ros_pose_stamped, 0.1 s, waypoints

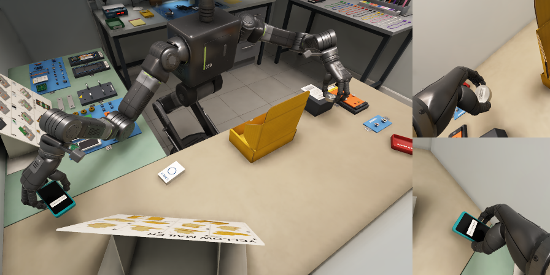R 249 -773 941, 1 -8 -100, 17 -98 8, 53, tips 14 10 124, 24 78 125, 6 78 125, -10 43 56, -22 42 51. L 547 230 971, 19 -5 -98, -95 26 -20, 42, tips 16 -15 125, 25 -71 126, 6 -74 126, -10 -43 56, -22 -42 51. Base. Camera 782 -644 1524, -52 44 -73, 65 76 -1
right_pose: {position: {x: 0.2493, y: -0.7726, z: 0.9406}, orientation: {x: 0.996, y: 0.084, z: 0.000, w: 0.042}}
right_gripper: {position: 0.0529}
right_thumb: {thumb_x: 0.0138, thumb_y: 0.0104, thumb_z: 0.1243}
right_index: {index_x: 0.0236, index_y: 0.0782, index_z: 0.1255}
right_middle: {middle_x: 0.0059, middle_y: 0.0783, middle_z: 0.1249}
right_ring: {ring_x: -0.0104, ring_y: 0.0432, ring_z: 0.0557}
right_little: {little_x: -0.0221, little_y: 0.0420, little_z: 0.0511}
left_pose: {position: {x: 0.5471, y: 0.2302, z: 0.9715}, orientation: {x: -0.604, y: 0.791, z: -0.080, w: 0.060}}
left_gripper: {position: 0.0424}
left_thumb: {thumb_x: 0.0156, thumb_y: -0.0154, thumb_z: 0.1245}
left_index: {index_x: 0.0245, index_y: -0.0712, index_z: 0.1256}
left_middle: {middle_x: 0.0056, middle_y: -0.0742, middle_z: 0.1258}
left_ring: {ring_x: -0.0099, ring_y: -0.0432, ring_z: 0.0560}
left_little: {little_x: -0.0218, little_y: -0.0417, little_z: 0.0510}
base: {forward: 0.0000, left: 0.0000, turn_left: 0.000}

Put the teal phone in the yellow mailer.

right_pose: {position: {x: 0.2435, y: -0.7702, z: 0.9446}, orientation: {x: 0.996, y: 0.084, z: 0.002, w: 0.043}}
right_gripper: {position: 0.0389}
right_thumb: {thumb_x: 0.0147, thumb_y: 0.0293, thumb_z: 0.1223}
right_index: {index_x: 0.0229, index_y: 0.0689, index_z: 0.1244}
right_middle: {middle_x: 0.0064, middle_y: 0.0705, middle_z: 0.1237}
right_ring: {ring_x: -0.0106, ring_y: 0.0435, ring_z: 0.0554}
right_little: {little_x: -0.0217, little_y: 0.0420, little_z: 0.0512}
left_pose: {position: {x: 0.5398, y: 0.2339, z: 0.9755}, orientation: {x: -0.607, y: 0.788, z: -0.081, w: 0.063}}
left_gripper: {position: 0.0284}
left_thumb: {thumb_x: 0.0164, thumb_y: -0.0301, thumb_z: 0.1226}
left_index: {index_x: 0.0228, index_y: -0.0652, index_z: 0.1243}
left_middle: {middle_x: 0.0064, middle_y: -0.0666, middle_z: 0.1234}
left_ring: {ring_x: -0.0101, ring_y: -0.0431, ring_z: 0.0558}
left_little: {little_x: -0.0214, little_y: -0.0417, little_z: 0.0509}
base: {forward: -0.0733, left: 0.0270, turn_left: -0.041}
